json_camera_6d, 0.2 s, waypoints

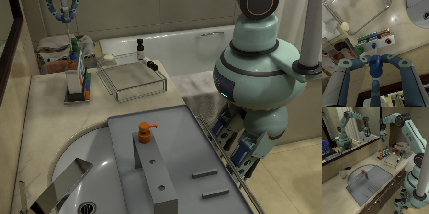R -321 -306 1061, 2 83 56, -63 45 -63, 26, tips 0 -19 146, 19 11 146, -18 11 146. Base. Camera 1413, -1 -82 -57
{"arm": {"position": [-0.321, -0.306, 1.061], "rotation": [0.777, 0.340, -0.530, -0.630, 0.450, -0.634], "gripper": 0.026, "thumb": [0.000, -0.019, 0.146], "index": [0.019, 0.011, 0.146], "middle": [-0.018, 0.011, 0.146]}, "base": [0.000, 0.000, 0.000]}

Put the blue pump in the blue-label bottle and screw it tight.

{"arm": {"position": [-0.326, -0.307, 1.068], "rotation": [0.776, 0.346, -0.527, -0.630, 0.450, -0.633], "gripper": 0.011, "thumb": [0.000, -0.007, 0.140], "index": [0.003, 0.002, 0.138], "middle": [-0.003, 0.003, 0.138]}, "base": [0.000, 0.000, 0.000]}
